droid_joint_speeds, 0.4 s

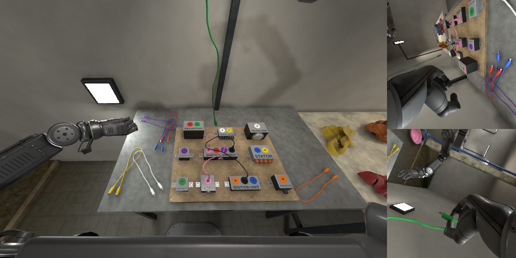R joints 121 46 -79 97 139 -45 -94, 486 -25 619, 75 57 -34, -59 80 4, 0, tips 15 31 90, 16 49 91, 5 37 53, -9 36 47, -18 35 43. L joints -3 76 -8 121 110 -28 -112, 489 262 218, 86 -13 -50, 15 99 1, 7, tips 15 -25 90, 15 -54 92, 5 -37 62, -8 -34 56, -18 -33 50. Torso joints 820. Base. Head 0 50. Camera 130 1 620, 64 0 -77, 0 -100 0

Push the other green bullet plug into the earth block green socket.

[0.04, -0.02, -0.05, 0.01, 0.02, 0.04, 0.01, 1.00, 0.000, 0.000, 0.000, 0.000, 0.000, 0.000, 0.000, 0.000, 0.000, 0.000, 0.000, 0.000, 0.000, 0.000, 0.000, -0.01, 0.00, 0.01, 0.00, 0.00, 0.00, 0.00, 0.91, 0.000, 0.000, 0.000, 0.000, 0.000, 0.000, 0.000, 0.000, 0.000, 0.000, 0.000, 0.000, 0.000, 0.000, 0.000, 0.000, 0.000, 0.000, 0.000, 0.00, 0.00]
